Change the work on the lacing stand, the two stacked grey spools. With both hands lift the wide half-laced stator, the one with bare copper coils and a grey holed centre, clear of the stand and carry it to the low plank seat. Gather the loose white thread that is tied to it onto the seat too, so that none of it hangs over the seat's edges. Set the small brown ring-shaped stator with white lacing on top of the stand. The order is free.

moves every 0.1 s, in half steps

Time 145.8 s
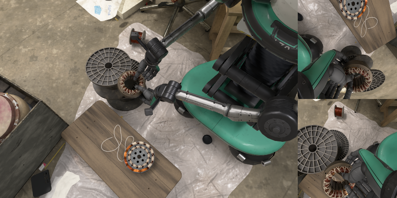C563 R480704379443575466538561570034t514525623i520573625m503574626r487568621l472569609e566628419 L482706363430532563476405521040t515480624i521425625m504424625r487429621l472429609e580635303

R505492528 L502504522498502500500
R504492517 L501502512
hold
Rt506525492i500478494 L501502496500498500500
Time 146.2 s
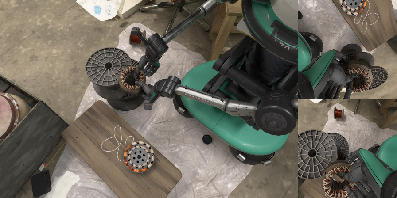C563 R481704383443575466538561570034t514525623i520573625m503574626r487568621l472569609e567626421 L482706368431533564476405522040t515480624i521425625m504425625r487430621l472429609e579635306

hold
hold
Le493496489
Le485490481
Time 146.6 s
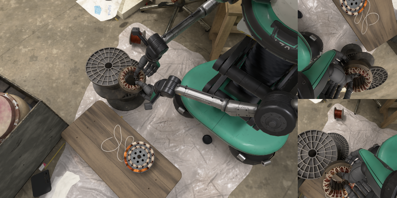C563 R481704383443575466538561570034t515525623i521573625m503574626r487568621l472569609e567626421 L482706368430533564476405522040t515480624i521425625m504425625r487430621l472429609e578634306

Le479486476
Le480484478
R502494500
R502496500 L500506494
